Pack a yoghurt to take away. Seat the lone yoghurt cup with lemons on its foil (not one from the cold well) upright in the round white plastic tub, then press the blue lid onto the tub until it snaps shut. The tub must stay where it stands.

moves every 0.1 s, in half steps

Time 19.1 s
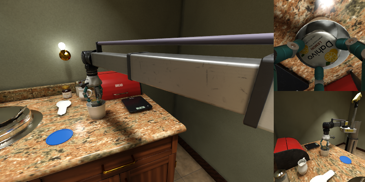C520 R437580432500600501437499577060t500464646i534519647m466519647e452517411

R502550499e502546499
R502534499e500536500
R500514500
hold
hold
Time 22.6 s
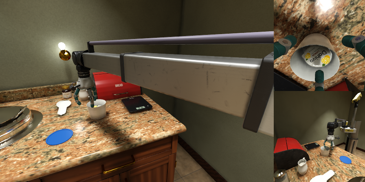C520 R429578422500600501437499578085t500449647i543525647m457525647e445517402

R434500406t500488500i510506500m489506500
R433500407
R433500407
R433500407i502501500
R435500408
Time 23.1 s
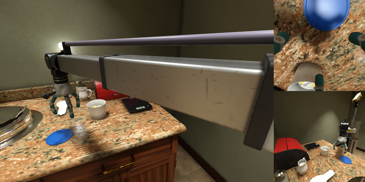C520 R410578395500600501437499578108t500438647i553531647m446531647e430517380

R443500420
R456500438
R473500463
R488500484
R498500497
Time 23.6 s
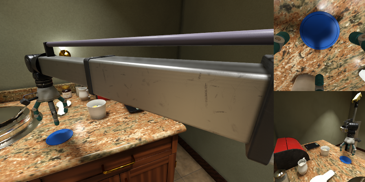C520 R402578384500600501437499578108t500438647i553531647m446531647e421517367

hold
R503500501500498500500
R501504502
R500518500e501518502
R500534500e500534500
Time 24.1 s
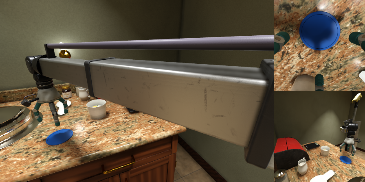C520 R402581384500600501437499577108t500438647i553531647m446531647e421518368

R500550500e502544499
R500558500e500546500
R500560500e500548500
R500560500e500546500
R500558500e502546499
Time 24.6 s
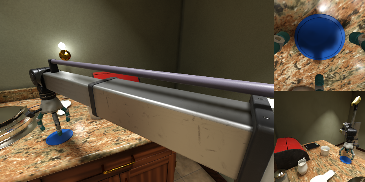C520 R402593384500600501437499577108t500438647i553531647m446531647e421530368

R500550500e502546499
R502534499e502534499
hold
hold
hold
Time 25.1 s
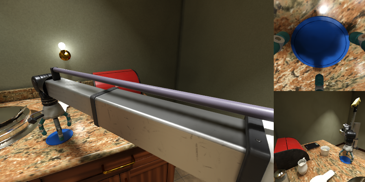C520 R402599384500600501437499577108t500438647i553531647m446531647e422537367

hold
hold
R500504500
R500514500e500516500
R500526500e500526500
R500528500e500528500
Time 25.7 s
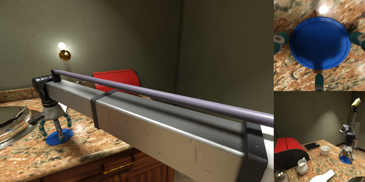C520 R402601384500600501437499577108t500438647i553531647m446531647e421540367

R500518500e500518500
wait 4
Rt500504500i498499500m501499500
Rt500506500i496498500m503498500
hold
Rt500499500i496497500m504498500
Ri496497500m504498500
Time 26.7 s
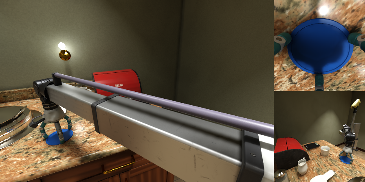C520 R402604384500600501437499577103t500439647i551529646m449529647e421542367

Ri496497500m504498500
Ri495497500m504498500
Rt500500499i499500500m501500500
Rt500505500i493496500m506497500
Rt500510500i487493500m512493500
Rt500513500i483490499m516491499
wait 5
R500498500
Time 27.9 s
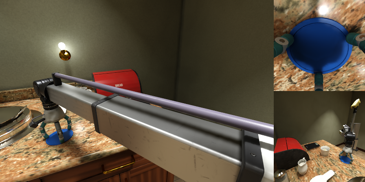C520 R402604384500600501437499577097t500445647i550528646m450528647e422542368

R500488500e500488500
R502472499e500472500
R502456499e502460499
R500444500e500454500
R500438500e500452500
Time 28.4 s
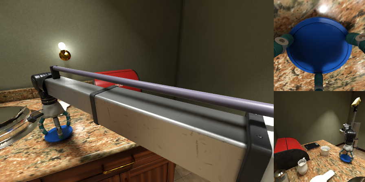C520 R402596384500600501437499577097t500444647i550527646m450527647e421535368

R500440500e502454499
R500440500e502454499
R500440500e500454500
R500440500e502454499
R502444499e502454499
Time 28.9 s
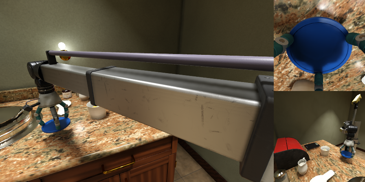C520 R402584384500600501437499577097t500444647i550527646m450527647e421522368

R500452500e502454499
R500468500e502470499
R500488500
hold
hold
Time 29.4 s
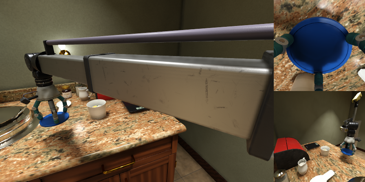C520 R402577384500600501437499577097t500444647i550527646m450527647e421516368

hold
R511500514
R525500534
R540500555
R550500571
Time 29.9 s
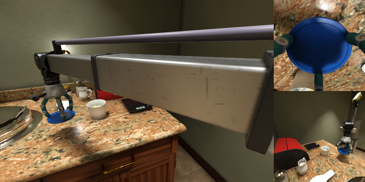C520 R407577392500600501437499577097t500444647i550527646m450527647e425516373

R554500577
R555500579
R555500576
R555500576
R555500579
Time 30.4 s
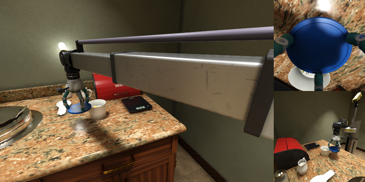C520 R420577410500600501437499577097t500444647i550527646m450527647e438516391

R554500577
R554500577
R554500575
R544500562
R533500543
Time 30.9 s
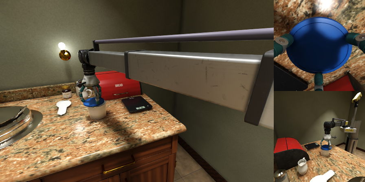C520 R434577431500600500437499577097t500444647i550527646m450527647e449516409

R517500520
hold
hold
hold
R501500502
R501500502501500502500
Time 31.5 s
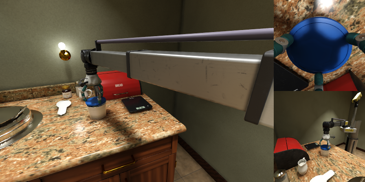C520 R436577432500600501437499577097t500444647i550527646m450527647e451516411

R501500502
hold
hold
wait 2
R500504500
R500516500e500518500
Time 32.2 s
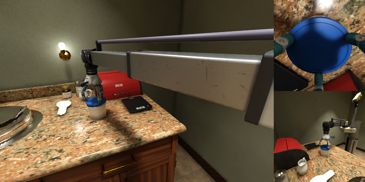C520 R436578433499600501437499577097t500444647i550527646m450527647e452516411

R500530500e500530500
R502532499e500532500
R502522499e500522500
hold
hold
hold
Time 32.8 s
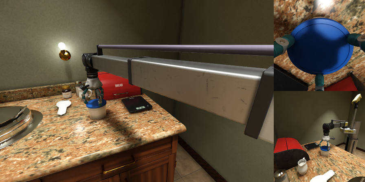C520 R436582432499600502437498577098t500446646i550529646m450530646e452521411

hold
R498508504
R498500504e500494500
R498492504e500484500
R498488501e500482500
R500490500
hold
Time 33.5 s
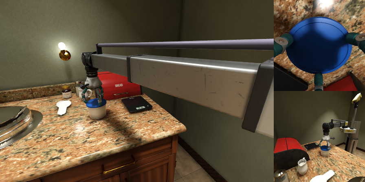C520 R436580432499600501437499577097t500444647i550527646m450527646e452519411

hold
hold
hold
hold
hold
R502504499
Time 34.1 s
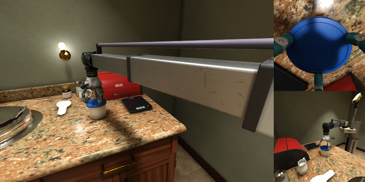C520 R436581433499600501437499577097t500444647i550527646m450527646e452519411

R502506499
hold
hold
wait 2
Rt500505500i489496500m511496500
Rt500499500i497500501m503500501
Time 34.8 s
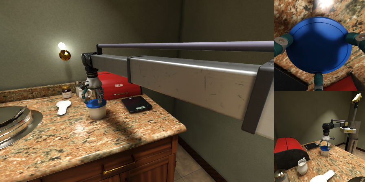C520 R436581433499600501437499577097t500444647i550527646m450527646e452520411

R500500500500502500500t500496500i502503500m498503500
Rt500495500i503504500
Rt500495500m497504500
Rt500496500i502502500m498502500
hold
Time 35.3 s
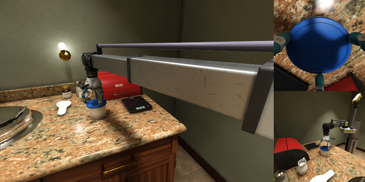C520 R436581433499600501437499578106t500438647i553530647m447531647e452520411

hold
R500490500e500492500
R500476500e500476500
R500458500t500501500e500462500
R502444499t500502500e500454500
R502440499e500452500
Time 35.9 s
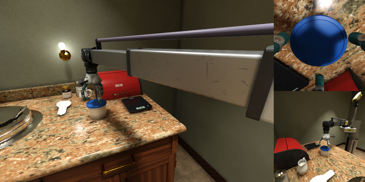C520 R436575433499600501437499578106t500438647i553530647m447531647e452513411

R500438500e500454500
R500440500e498454501
R500444500e498454501
R500456500e500456500
hold
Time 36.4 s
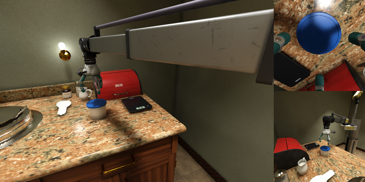C520 R436562433499600501437499578106t500439647i553530647m447531647e452501411

R500494500
hold
hold
hold
hold
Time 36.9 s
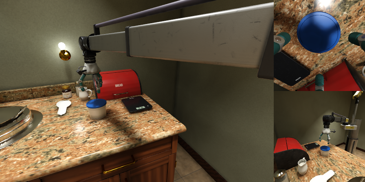C520 R436561433499600501437499578106t500439647i553530647m447531647e452500411

hold
hold
hold
hold
hold
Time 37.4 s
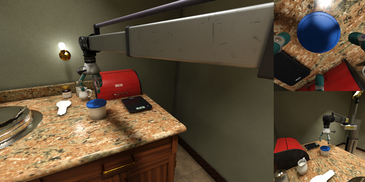C520 R436562433499600501437499578106t500439647i553530647m447531647e452500411

done
